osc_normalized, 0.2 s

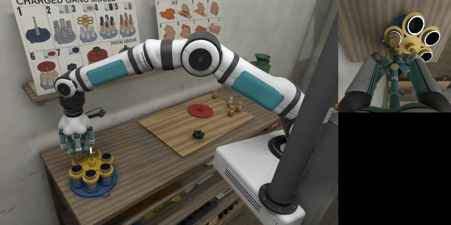R 447 587 127, 0 2 -100, -77 64 1, 16, tips 0 -16 146, 15 -5 145, 10 13 146, -9 13 146, -15 -5 146. Base. Camera -305 629 723, 76 -40 -52, -42 -90 7

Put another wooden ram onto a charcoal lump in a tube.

[0.004, 0.001, -0.051, 0.000, 0.000, 0.000, 0.98, 0.000, 0.000, 0.000, 0.000, 0.000, 0.000, 0.000, 0.000, 0.000, 0.000, 0.000, 0.000, 0.000, 0.000, 0.000, 0.000, 0.000, 0.000]
